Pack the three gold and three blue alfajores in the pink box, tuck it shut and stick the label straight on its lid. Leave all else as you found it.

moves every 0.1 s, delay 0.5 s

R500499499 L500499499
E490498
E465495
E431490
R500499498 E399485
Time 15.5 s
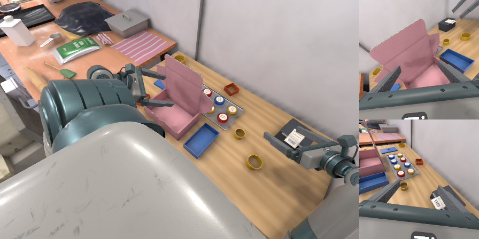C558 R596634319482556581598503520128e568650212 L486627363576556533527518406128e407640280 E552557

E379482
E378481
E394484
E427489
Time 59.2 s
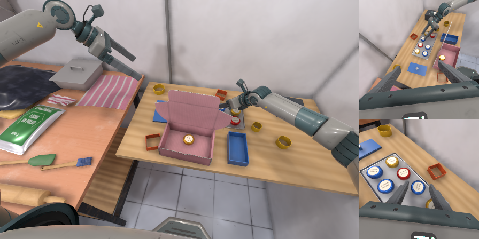C551 R559667407467576556586500550070e623598296 L454593386561576522534500406128e358558308 E510551

hold
hold
R501502499500500500497
hold
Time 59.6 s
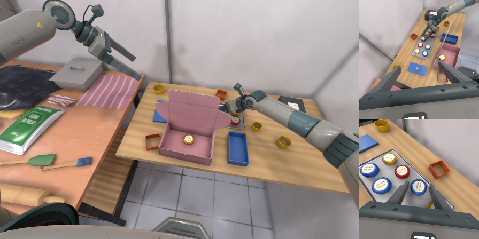C551 R558672409467576556586500550069e619601297 L454593386561576522534500406128e358558308 E510551

R501501499
R502495497
R503488496 L502500500500500500488
R504476493 L511507503500503500500
R505464490e517482496 L522515506500506500477
R507455486e522478493 L535528510500510500500
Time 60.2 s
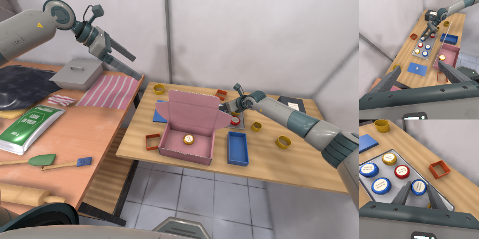C551 R558672409467575557586500551055e619601297 L454593386561576522534500406128e358558309 E510551

R510450481e526474492 L544539513500513500488
R514447474496500500500 L548547514500514500500
R516446466492500500500 L549552513501515500489
R518446458489500499500 L549553510501515500500
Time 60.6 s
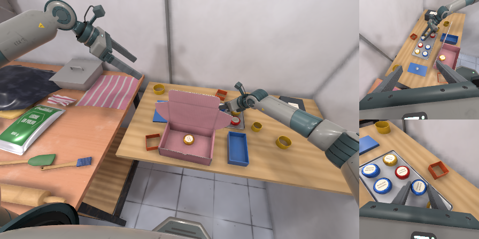C551 R559669408467576556586500550055e620600296 L455594387561576521533500406105e358558309 E510551

R516446452488500499500 L548554507501515500488
R513447448488500499500 L548554505501515499500
R509448446489500499500 L547555503501515499500e552528526
R504450444490499499500 L547556502501515499500e554529523
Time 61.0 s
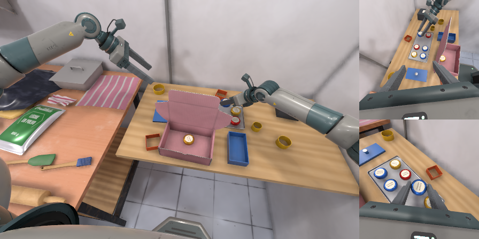C551 R562653402468577556587500550055e628592293 L468606391563576512520499402082e367563318 E510551

R498452443491499499500 L547556500500515500500
R490454442492499500500 L547556498500515500500
R482457442493500500500 L546554497500515500500
R473462443494500500500e505477499 L540548496501513500500
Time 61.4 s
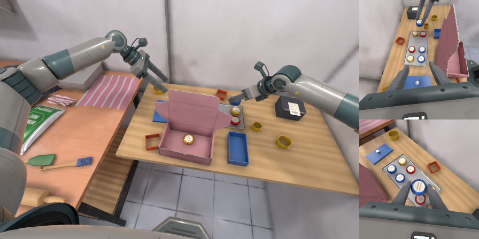C551 R567635386469584545587506549055e640579287 L485626395565576500500500400070e385575330 E510551

R465467444495499499500e500481505 L532539496501510500500
R456473447496499500500 L520524496501506500500
R449480450 L510512497
R442491457
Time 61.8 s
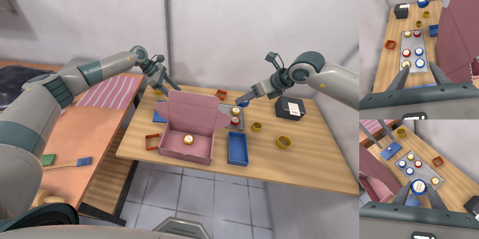C551 R565620368470587538587509549055e646571282 L500644395565575488483499401070e403584336 E510551

R436500465
R434511475501499500500
R433520485502499500500e455519544
R436529494503499500500e452525541
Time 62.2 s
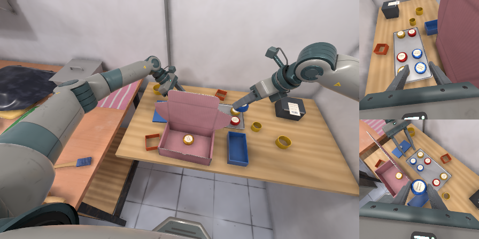C551 R555612354470589535587510548055e646566283 L508654394563575483474500403070e413589338 E510551

R438535502504499501500e451530536
R442540509506499501500e452536529
R446543514507500501500e454540523
R449546519509500501500e456542517
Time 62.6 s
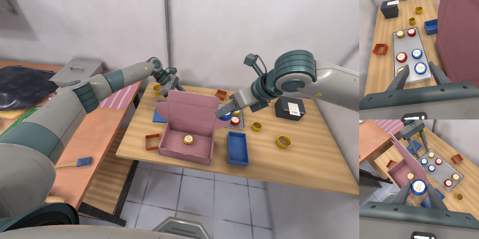C551 R537613343470589535587510549055e638567293 L509655394563575483474500403070e415590338 E510551

R452547522510500502500e458543511
R454548525511499502500e460543506
R457548526512499502500e462543502
R464543524511499501500e467538500
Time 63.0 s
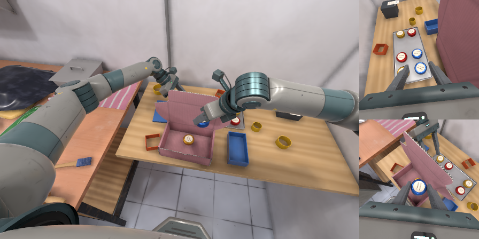C551 R517624344469587538586508550055e623576305 L509654394563575483474500403070e415590338 E510551

R472535520510499501500e474531498
R483521513
R492511507
hold
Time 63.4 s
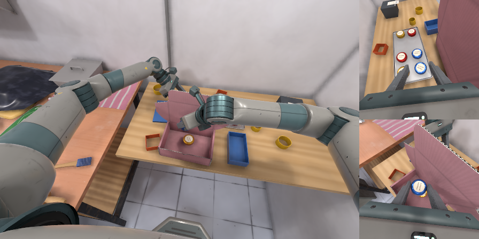C551 R502639351468583547586505551055e609589310 L509654394563575483474500403070e415590338 E510551

hold
R501499499501500500500
hold
hold
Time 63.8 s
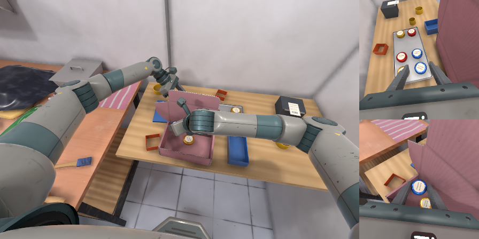C552 R493649357467578554585501552055e600599309 L509654394563575483474500403070e415590338 E510551

hold
hold
R500511500 L503508498
R500523500 L506518497
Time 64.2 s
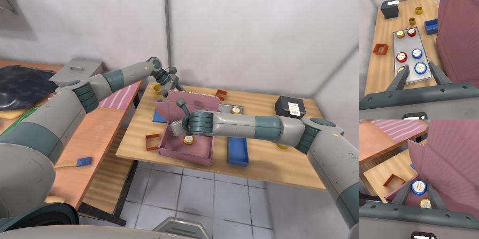C551 R492650358467577554585500552055e599600309 L509654394563575483474500403070e415590338 E510551

R500537500 L510530495
R500543500e496521489 L511536495
R501544499 L511535495
R501539499 L510532496
R501530498500500500500 L507524497
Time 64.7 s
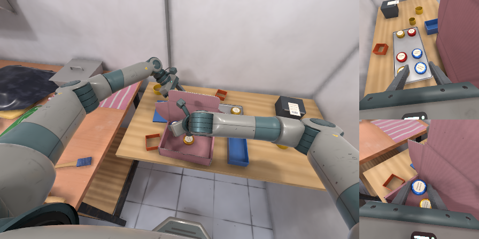C551 R493651358467577555585500552055e599600309 L509655394563575483474500403070e415590338 E510551

R500521498 L506518497
R500513499 L503510498
R500508499500500500508 L503505498500500500483
hold
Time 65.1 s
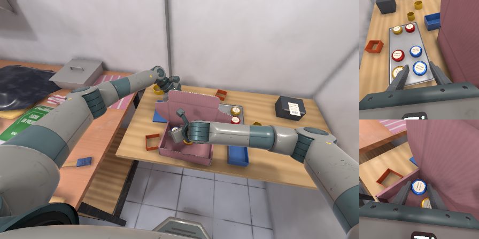C551 R492665358467577555585500552055e598607306 L512666393563575483474500403070e420595337 E510551

R501502499 L501501498
hold
R501499499
R500492499 L501501498500500500497
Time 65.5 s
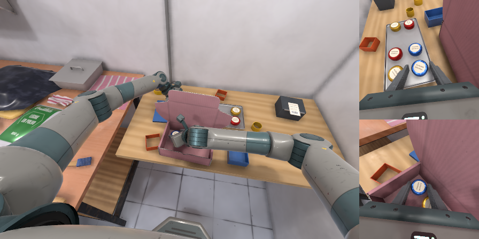C551 R492672358467577554585500552063e597612303 L514672393563575483474500403058e424599336 E510551

R500481499 L500500498
R500465500e503481512 L499495499
R501451499e504473516 L497488499
R503440497e507466518 L494476500
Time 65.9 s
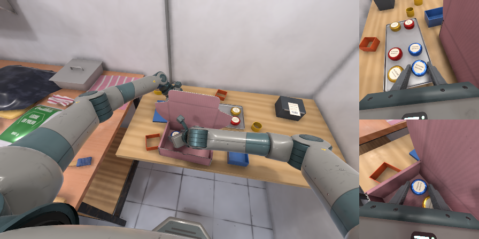C551 R492673358467577554585500552063e597612303 L514672393564575483474500403055e425599337 E510551

R507435493499501500500e509464517 L490465501
R519438486496506499500e512466513 L486455501
R532445478492512498503e514469509 L481448501
R545453473490517498500e519472504 L475444500501498500500
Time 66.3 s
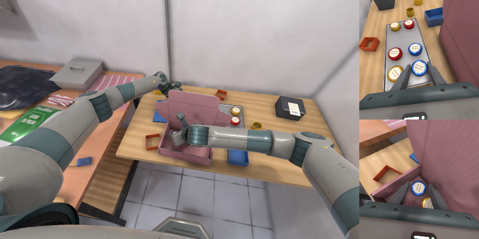C551 R492667358467577554586500552063e597610304 L514672393564575482474500403055e425599336 E510551

R554458471489519497500 L469442498501495499500
R560461473489519497500 L462442495501493499500
R563462477489518497500 L458442492500491498500
R565463482490517497500 L456442491500491498500
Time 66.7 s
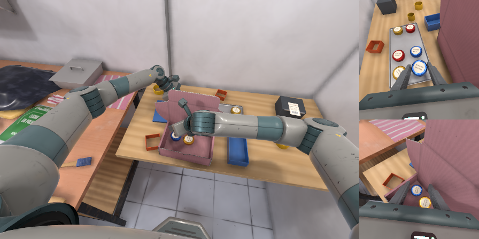C551 R496647356469578554587501549063e600600309 L511662393563575483474500403055e419595337 E510551

R567464487491516497504e540468486 L456443489500491499500
R569466493492515497500e542467482 L456444486500491499500
R570469500492514498500e542467478 L456445483500491499500
R570473507493513498500 L456447478499490499500
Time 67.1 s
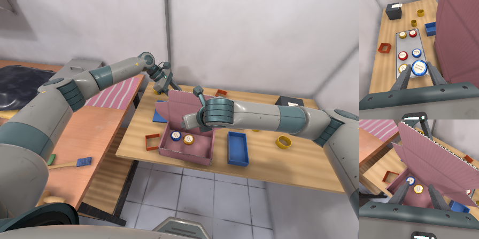C551 R515633347482585549596503529066e610589309 L499642393565575488481501402055e401584335 E510551

R570477515494512498500 L457450472499490499500
R569482523495511498500 L461457463499490500500
R566488531496510498500 L467467453499490500500
R561498539497509498500 L482484444499490500500e458484462
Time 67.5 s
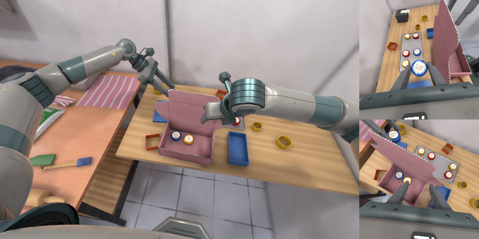C551 R533623345491589544599503514070e619582306 L487627390566575495490502401055e388578330 E510551

R555506546499508499500 L497501439499490500500
R546518552500507499500 L514517439499490500500
R537528555501506499500 L526527444499489500500
R528537556502505499500 L537533451499489500500
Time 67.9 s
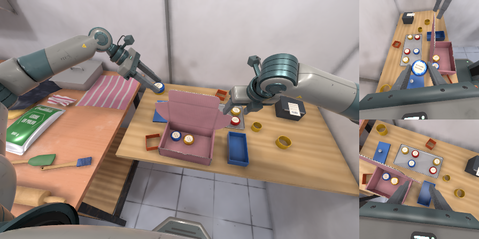C551 R554616351498592539600502501070e632574297 L474612381567574502502502400055e371570320 E510551

R520544555503504499500e483517513 L543536458499489500500
R512550552504503499500 L549537466499489500500
R508553550505502499500 L554536473499488500500
R505556547506501499500 L558535481499488500500
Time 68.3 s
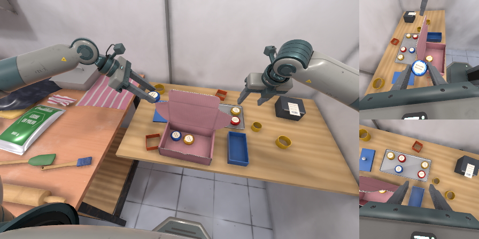C551 R572620368503593536600500492070e637573293 L474613362566575511515502401055e358567308 E510551

R505557544506500499500 L560535488499487501500
R506552537506499499500 L561535494499487501500
R506542529506499499500 L561535499499487501500e568548528
R504527518 L561536502499486501500e571546524
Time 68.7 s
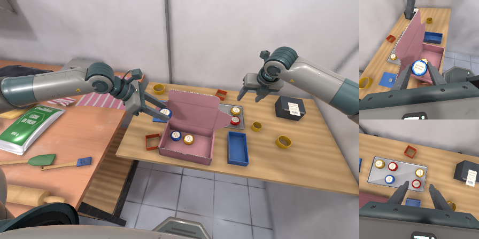C551 R577632383504593537599500488070e634577296 L486624351564575518526501403055e361571311 E510551

L559536504500486502500
L551532505500488502500
R499501499 L541526504500490502500
L525516503
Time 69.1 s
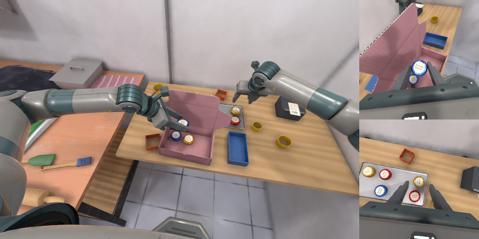C551 R579649397505591542599500488070e626585299 L505635348560576525539500408055e377586321 E510551

L512509501
hold
L500500499
hold
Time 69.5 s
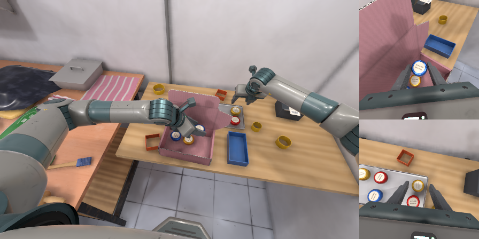C551 R580654400505589545599500488070e624588299 L522647349554578532551500414055e399600328 E510551

hold
hold
hold
R498499499 L498499500
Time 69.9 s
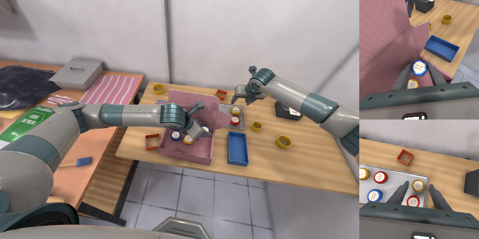C551 R579655400505589545599500488070e624589299 L527650350552578534555500416055e407605329 E510551

hold
hold
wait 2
R500508500 L500511498
R501518501 L500523497
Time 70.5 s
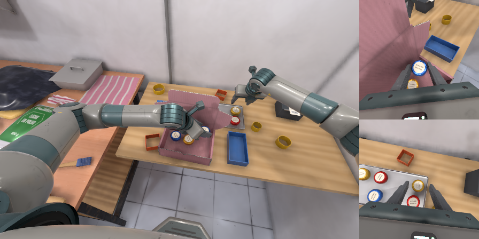C551 R579655400505589545599500488070e624589299 L527650350552578534555500416055e407605329 E510551

R501530503 L500537497e500518488
R501536505 L500543498e499519487
R500536505 L499544498e500519487
R500532504 L499539498e500517488
R500524503 L499530498
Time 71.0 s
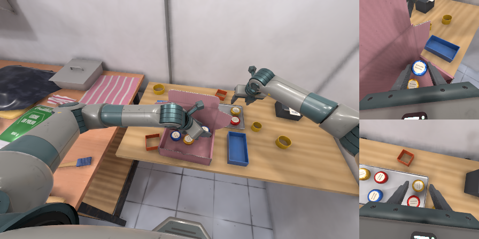C551 R579655400505589545599500488070e623589299 L527650351552578534555500416055e407605328 E510551

R500517502 L500521499
R501510501 L500513499
R500506500501500500483 L500508499500500500508
L499504499
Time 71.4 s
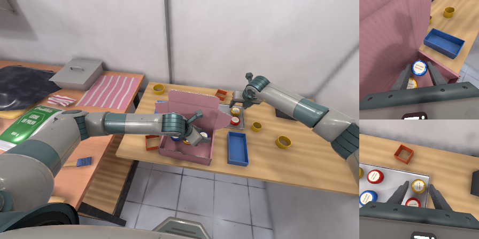C551 R580666402505589544599500488070e620594300 L527663350552578534555500416055e407611325 E510551

R499502499 L499502499
hold
L499499499
R500501499499500500497 L500492499
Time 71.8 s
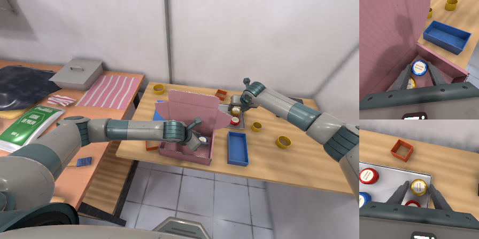C551 R580673403505589545599500489070e618597300 L527672350552578534554500416055e407615322 E510551

R500500499 L500482499
R499495498 L500465500
R499488496500500500500 L499452500e499477516
R499476494 L496442499e496472518
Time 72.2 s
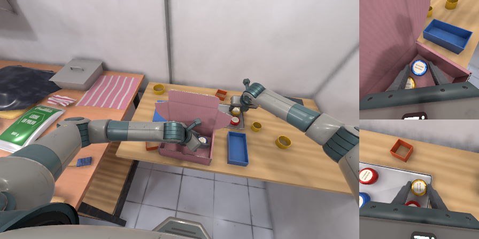C551 R580673404505589546599500489055e618597300 L527673350552578534554500416063e407615322 E510551

R500464492 L489442497e491468517
R500455488 L474454495500501500500e475470508
R502450482 L458471494499503500503
R508454469499499500500 L442488495499504501500
